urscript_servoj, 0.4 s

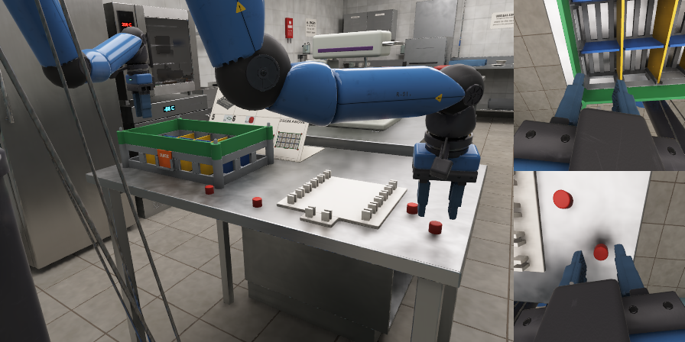R joints 41 10 79 9 -82 -56, 440 -478 46, 20 4 -98, 25 -97 1, 40. L joints 24 18 91 0 -109 -39, 499 399 169, 0 -1 -100, -27 -96 1, 40. Torso joints 845. Base. Camera -229 -553 327, 78 55 -31, 57 -82 -5
servoj([0.7109, 0.1780, 1.3729, 0.1636, -1.4301, -0.9775]) # right
rq_move(147) # right
servoj([0.4147, 0.3105, 1.5883, 0.0048, -1.9042, -0.6858]) # left
rq_move(147) # left
set_torso([0.845])
set_base([0.000, 0.000, 0.0000])

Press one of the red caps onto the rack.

servoj([0.7100, 0.1943, 1.2994, 0.1704, -1.3771, -0.9849]) # right
servoj([0.4144, 0.3111, 1.5870, 0.0047, -1.9038, -0.6856]) # left
